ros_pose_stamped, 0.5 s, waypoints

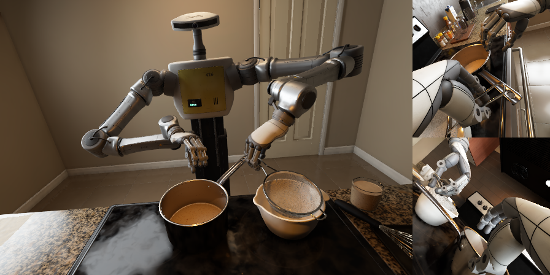R 537 -25 134, 63 24 -74, 59 47 66, 57, tips 13 14 134, 25 87 136, 6 88 135, -11 89 131. L 550 161 139, -18 -10 -98, -49 87 0, 7, tips 16 -37 134, 25 -61 135, 6 -58 135, -11 -64 131. Camera 1127 38 474, -92 -4 -38, 0 100 -10
right_pose: {position: {x: 0.5372, y: -0.0249, z: 0.1343}, orientation: {x: 0.436, y: 0.824, z: 0.270, w: 0.241}}
right_gripper: {position: 0.0570}
right_thumb: {thumb_x: 0.0127, thumb_y: 0.0144, thumb_z: 0.1339}
right_index: {index_x: 0.0247, index_y: 0.0874, index_z: 0.1355}
right_middle: {middle_x: 0.0063, middle_y: 0.0878, middle_z: 0.1354}
right_ring: {ring_x: -0.0112, ring_y: 0.0885, ring_z: 0.1313}
left_pose: {position: {x: 0.5496, y: 0.1615, z: 0.1390}, orientation: {x: 0.254, y: -0.962, z: 0.028, w: 0.100}}
left_gripper: {position: 0.0066}
left_thumb: {thumb_x: 0.0163, thumb_y: -0.0367, thumb_z: 0.1342}
left_index: {index_x: 0.0253, index_y: -0.0607, index_z: 0.1354}
left_middle: {middle_x: 0.0063, middle_y: -0.0583, middle_z: 0.1346}
left_ring: {ring_x: -0.0115, ring_y: -0.0636, ring_z: 0.1310}

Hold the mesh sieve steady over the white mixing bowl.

right_pose: {position: {x: 0.5371, y: -0.0248, z: 0.1345}, orientation: {x: 0.436, y: 0.824, z: 0.270, w: 0.241}}
right_gripper: {position: 0.0573}
right_thumb: {thumb_x: 0.0121, thumb_y: 0.0142, thumb_z: 0.1338}
right_index: {index_x: 0.0247, index_y: 0.0876, index_z: 0.1356}
right_middle: {middle_x: 0.0063, middle_y: 0.0880, middle_z: 0.1354}
right_ring: {ring_x: -0.0113, ring_y: 0.0887, ring_z: 0.1313}
left_pose: {position: {x: 0.5329, y: 0.2141, z: 0.1339}, orientation: {x: 0.067, y: -0.993, z: 0.006, w: 0.094}}
left_gripper: {position: 0.0000}
left_thumb: {thumb_x: 0.0153, thumb_y: -0.0408, thumb_z: 0.1331}
left_index: {index_x: 0.0240, index_y: -0.0577, index_z: 0.1344}
left_ring: {ring_x: -0.0115, ring_y: -0.0634, ring_z: 0.1309}
